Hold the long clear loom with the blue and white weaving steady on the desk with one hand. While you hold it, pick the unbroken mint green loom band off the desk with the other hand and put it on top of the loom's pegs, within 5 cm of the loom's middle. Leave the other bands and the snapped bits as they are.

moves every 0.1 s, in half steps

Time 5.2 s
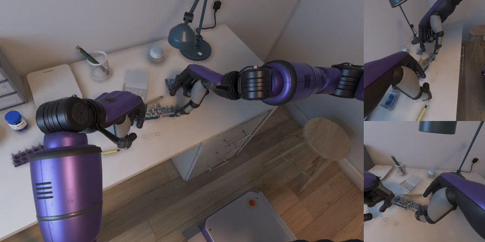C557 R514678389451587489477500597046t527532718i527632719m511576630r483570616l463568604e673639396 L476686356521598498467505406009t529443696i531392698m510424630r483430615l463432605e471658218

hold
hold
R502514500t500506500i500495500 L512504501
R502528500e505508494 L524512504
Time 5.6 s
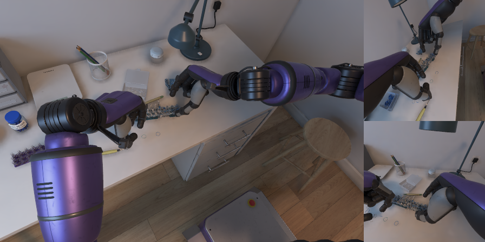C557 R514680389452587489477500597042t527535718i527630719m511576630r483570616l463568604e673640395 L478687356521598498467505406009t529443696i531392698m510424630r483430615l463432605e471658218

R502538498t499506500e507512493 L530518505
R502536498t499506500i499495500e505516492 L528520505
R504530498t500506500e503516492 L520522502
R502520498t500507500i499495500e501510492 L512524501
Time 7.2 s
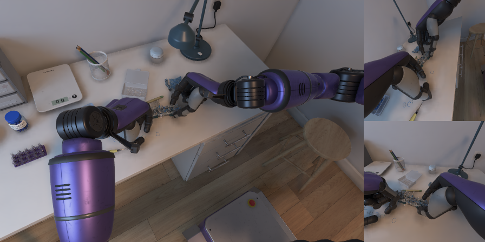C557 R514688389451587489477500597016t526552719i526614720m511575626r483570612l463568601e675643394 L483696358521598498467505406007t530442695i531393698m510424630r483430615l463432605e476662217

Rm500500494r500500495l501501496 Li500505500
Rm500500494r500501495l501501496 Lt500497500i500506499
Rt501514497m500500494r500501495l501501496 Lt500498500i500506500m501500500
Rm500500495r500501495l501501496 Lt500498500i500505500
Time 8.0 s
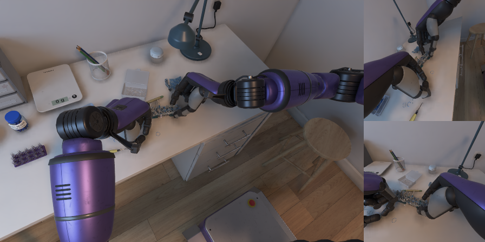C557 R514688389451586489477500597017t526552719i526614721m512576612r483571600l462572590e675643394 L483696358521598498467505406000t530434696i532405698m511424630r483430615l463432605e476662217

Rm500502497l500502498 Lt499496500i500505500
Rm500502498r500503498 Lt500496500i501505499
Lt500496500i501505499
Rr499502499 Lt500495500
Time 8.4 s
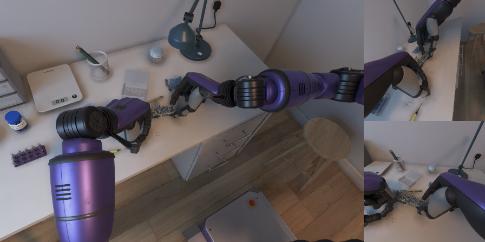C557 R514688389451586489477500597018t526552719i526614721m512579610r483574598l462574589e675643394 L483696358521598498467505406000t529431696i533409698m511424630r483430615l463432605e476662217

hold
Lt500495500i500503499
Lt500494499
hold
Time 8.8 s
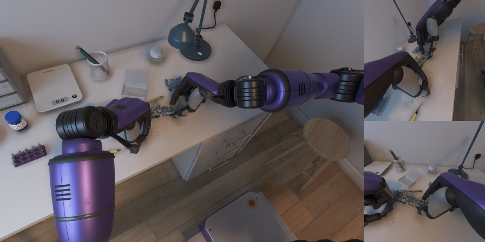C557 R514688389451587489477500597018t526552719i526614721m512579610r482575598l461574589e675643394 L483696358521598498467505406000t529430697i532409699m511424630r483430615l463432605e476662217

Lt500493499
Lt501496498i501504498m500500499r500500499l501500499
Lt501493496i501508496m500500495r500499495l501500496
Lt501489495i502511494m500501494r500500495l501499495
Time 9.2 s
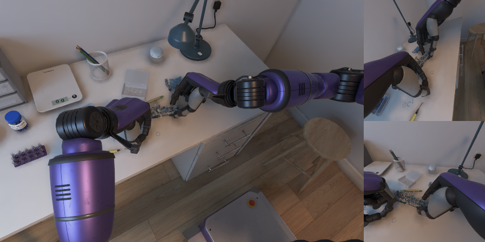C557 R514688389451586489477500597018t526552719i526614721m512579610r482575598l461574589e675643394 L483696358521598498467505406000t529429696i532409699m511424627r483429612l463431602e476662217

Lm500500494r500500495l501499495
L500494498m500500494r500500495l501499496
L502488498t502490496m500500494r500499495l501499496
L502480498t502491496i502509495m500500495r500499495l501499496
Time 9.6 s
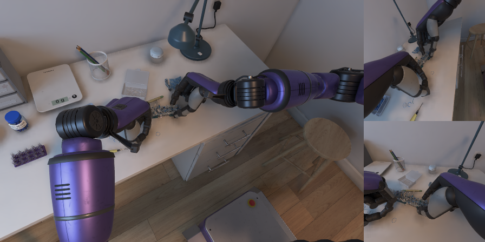C557 R514688389451587489477500597018t526552719i526614721m512579610r482575598l461574589e675643394 L483695358521598498467505406000t529429696i532409699m512424619r483429606l463430596e475662217

L500476498t501494498i501507497m500500495r499499495l500499496
L498474498i500506497m500500495r499499495l500499496
L500474498t501495498m500500495r499499495l500499496
L502474498i501506497m500499496r500498497l500499497
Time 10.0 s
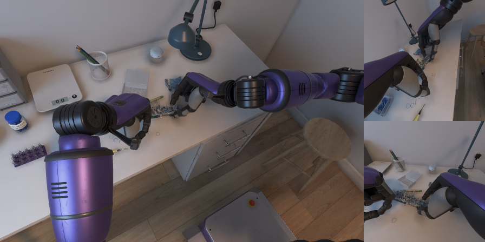C557 R514688389451587489477500597018t526552719i526614721m512579610r482575598l461574589e675643394 L483689358521598498467505406000t529429696i532409699m512424612r483428600l462428591e474661218

L502476498m500498498r500497498l500499498
L500484498t501493498m500498499
L500492500t501494498m500499499r499498499
hold
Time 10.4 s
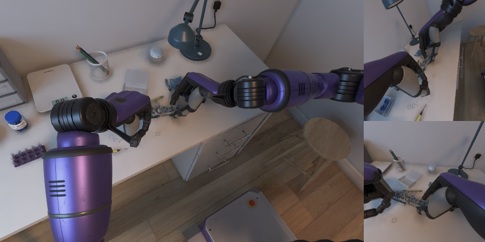C557 R514688389451587489477500597018t526552719i526614721m512579610r482575598l461574589e675643394 L483687358521598498467505406000t528429696i532409699m512421611r483426599l462427590e473660218

hold
Lm500500501
hold
L500488500
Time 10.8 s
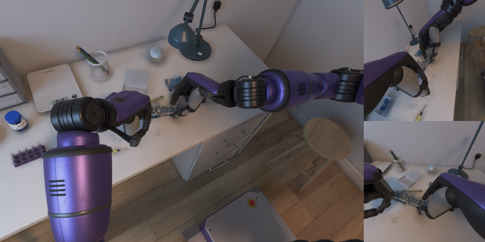C557 R514688389451587489477500597018t526552719i526614721m512579610r482575598l461574589e675643394 L483687358521598498467505406000t528429696i532409699m512422611r482425599l461427590e473660219

L500474504
L498468520
L496474536m500500499
L495486550
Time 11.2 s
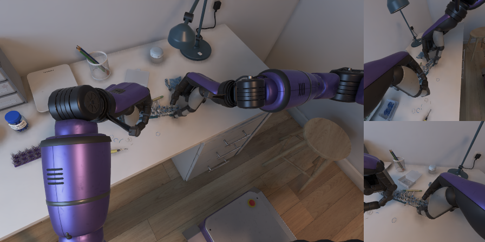C557 R514688389451587489477500597018t526552719i526614721m512579610r482575598l461574589e675643394 L482681364521598497467505406000t528429696i532409699m512422611r482425599l461427590e472658224

L494494558
L494498560502500500500t501493497i501507496
L494498558t502492497i502508496
L495502552t502491496i502509495r500499499
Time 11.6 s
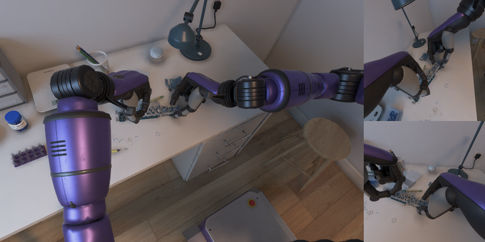C557 R514688389451586489477500597018t526552719i526614721m512579610r482575598l461574589e675643394 L481681377522597496466504406000t528429696i532409699m512422610r482425599l461427590e472655238

L496510542t502490496i502510495
L499518528
L498524516
L501522506
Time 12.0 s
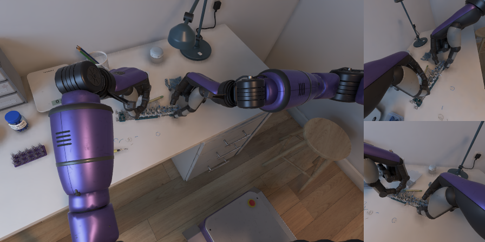C557 R514688389451587489477500597018t526552719i526614721m512579610r482575598l461574589e675643394 L480686383522598496466504406000t528429696i532409699m512422610r483425598l461427589e473654244

L502518500
L502510498t502491496l500499499
Lt502493497i501507496m500499499
Lt501495498i500505497l501500500
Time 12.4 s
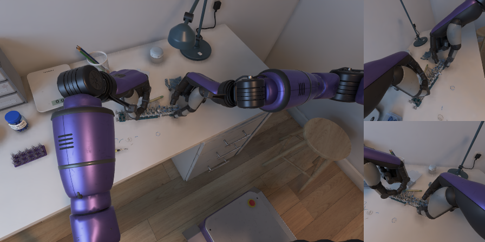C557 R514688389451587489477500597018t526552719i526614721m512579610r482575598l461574589e675643394 L480688383521598498467505406000t528429696i532409699m512421610r483425598l461426589e474655243

Lm499500500
Lm499501501r499500501l501501501
Li501506497m500501502
Lt502497499i501503498m500501503r500501503l501501503
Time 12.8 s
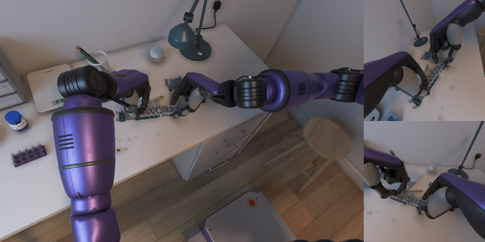C557 R514688389451587489477500597018t526552719i526614721m512579610r482575598l461574589e675643394 L480688383521598498467505406000t528429696i532409699m511422611r482425599l461427590e474656243

Lt501503499i499495499m500505507r500503508l501500505
Lt501509500i499490499m500501511r500504513l502503511
Li499490500m500500509r500502507l501502507
Lt500506500m500500506r500500504l500501504
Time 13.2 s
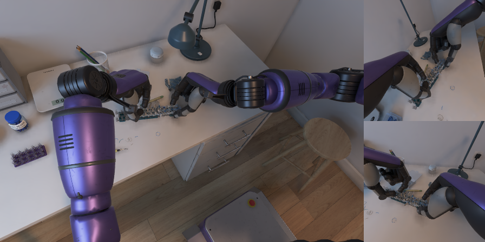C557 R514688389451587489477500597018t526552719i526614721m512579610r482575598l461574589e675643394 L480688383521598498467505406000t529437696i531398698m511424622r482429610l462430600e474656243

Lm499500504r500500504l500500503
Lm499500504r500500504
Lm500500504r500500503
L500492498m500500504r500501502l501501502
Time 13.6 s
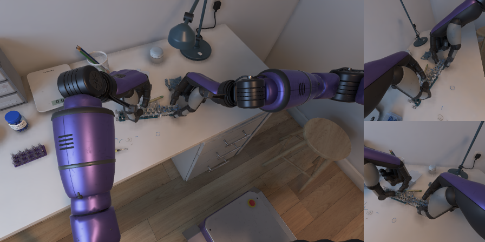C557 R514688389451587489477500597018t526552719i526614721m512579610r482575598l461574589e675643394 L480688383521598498467505406002t529439695i531397699m511425627r482429614l462430603e474656243

L500484498m500499504e506498525
L498470496500498500500
L499460492500496500500
L486452477500488500500
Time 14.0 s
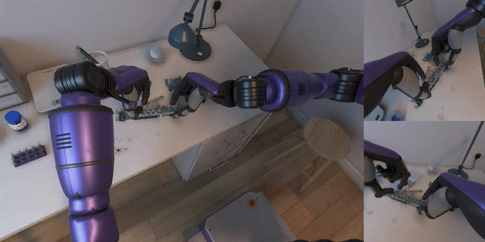C557 R514688389451587489477500597018t526552719i526614721m512579610r482575598l461574589e675643394 L479681382521598499469505405002t529439695i531397699m511424630r482430616l463431604e474655243

L476454457500478500500
L473462451500472500500
L475474453500474498500
L485488470498484498500
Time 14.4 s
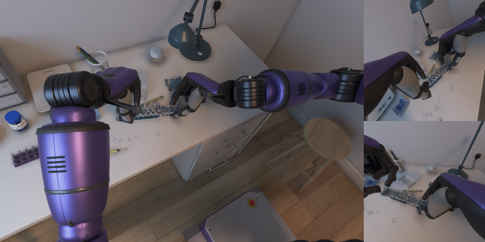C557 R514688389451587489477500597018t526552719i526614721m512579610r482575598l461574589e675643394 L474674373520598504489507401002t529439695i531397699m511424630r482430616l463431604e471656231

hold
hold
hold
hold
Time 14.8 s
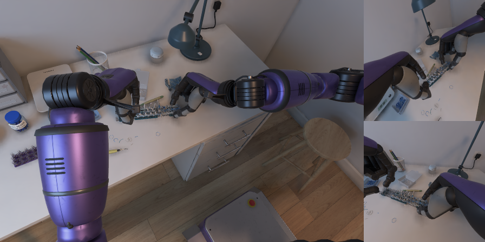C557 R514688389451587489477500597018t526552719i526614721m512579610r482575598l461574589e675643394 L473674372521598503489505401002t529439695i531397699m511424630r482430616l463431604e471656230

hold
hold
hold
hold
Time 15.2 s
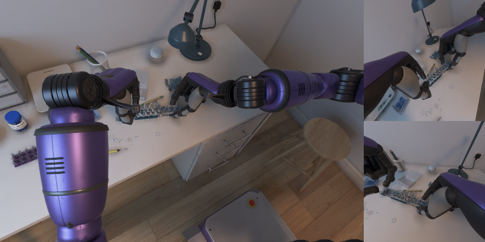C557 R514688389451587489477500597018t526552719i526614721m512579610r482575598l461574589e675643394 L473674372521598503489505401002t529439695i531397699m511424630r482430616l463431604e471656230

R500498498 L497494490500498500500t500503500i500497499m499500500
R500496498t501504498i501496498m500499503r500499503l501499502 L492490483t500512500i499489499
Rt500484500i500515500m499498512r500497510l501498504 L488484475500496500500t499517504i497481506
R502494498t500470499i500528499m499498510l502496512 L487482471500496500500t499516512i497481518
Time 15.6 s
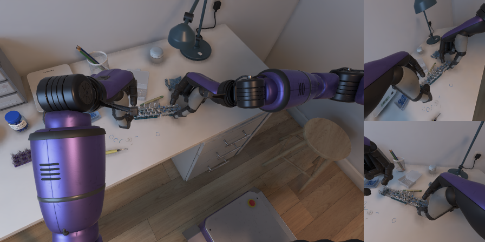C557 R514688389451587489477500597029t526544718i526622720m511576618r482572605l462572592e675643394 L471672369521598504492505400024t529453698i529381703m510424630r482430616l463431604e470655227

R508482499t500468500m499499514r500498513l501497507 L485480466500494500500t497520520
R514468499t500481499i500516499m500500509 L482476462t498516517i499497509m501500500
R522454496m500500508r500499505l500500503e507482515 L482474460498496500500t499505508i498497504
R531446491r500500502e510480519 L482476462498494498500t500499501i498497502
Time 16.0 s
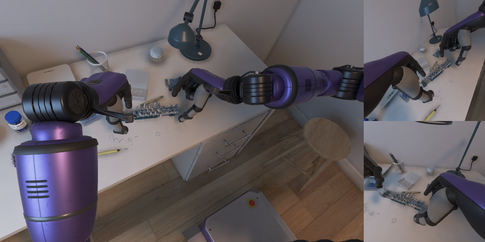C557 R517681389451586489478499597065t526519718i526644719m511576630r482570615l462569600e676642396 L467667361520598505496506400044t527468719i527371718m511424630r482430616l463431604e468654220

R544440480l501500503e516484518 L483478464498494498500
R552442467l501500503e519488516 L485482466496496500500t500500499
R554450459l501499502e517492512 L487482471496496500500
R553462455l501499502e515496508 L488484475498496500500
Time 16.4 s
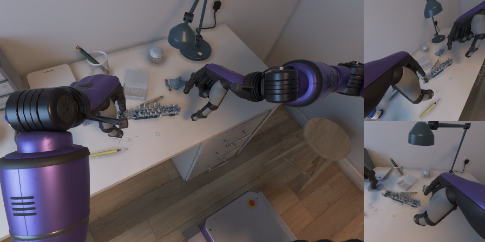C557 R529669382450586490478499598066t526518718i526645719m511576630r482570616l463569604e681639399 L464663355520598506500506400043t527467717i526370718m511424630r482430616l463431604e466653214

R547470456e514498505 L490488479498496500500
R540474462e510496505 L494490483
R533480471e508496505 L497492490
R524484478e506496505
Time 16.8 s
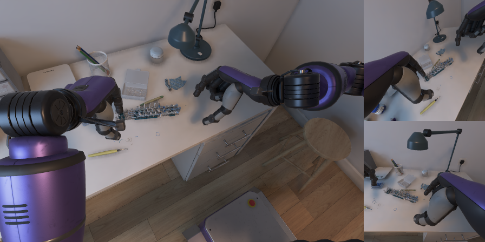C557 R537664375450586490478499598066t526518718i526645719m511576630r482570616l463568604e684639400 L463661352520598506502505400043t527467717i526370718m511424630r482430616l463431604e465652211

R514492485
L502500498500500500500
hold
hold
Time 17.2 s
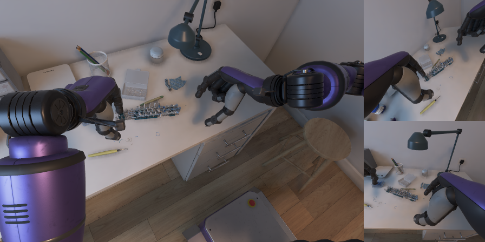C557 R538664374451586489477500597066t526518718i526645719m511576630r482570616l463568604e684639400 L463662352520598505502505400043t527467717i526370718m511424630r482430616l463431604e465652211

hold
hold
R502498498
hold
hold
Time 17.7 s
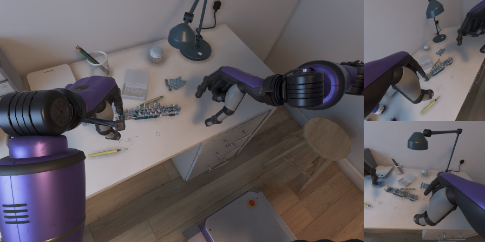C557 R538663374451587489477500597066t526518718i526645719m511576630r482570616l463568604e684639400 L463662352520598505502505400043t527467717i526370718m511424630r482430616l463431604e465652211

hold
hold
hold
hold
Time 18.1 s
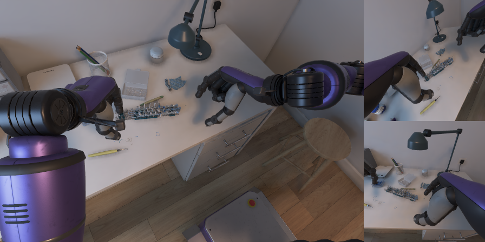C557 R538663374451587489477500597066t526518718i526645719m511576630r482570616l463568604e684639400 L463661352520598505502505400043t527467717i526370718m511424630r482430616l463431604e465652211

hold
hold
hold
hold
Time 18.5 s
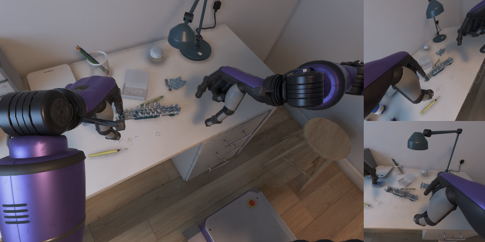C557 R538663374451587489477500597066t526518718i526645719m511576630r482570616l463568604e684639400 L463662352520598505502505400043t527467717i526370718m511424630r482430616l463431604e465652211

done
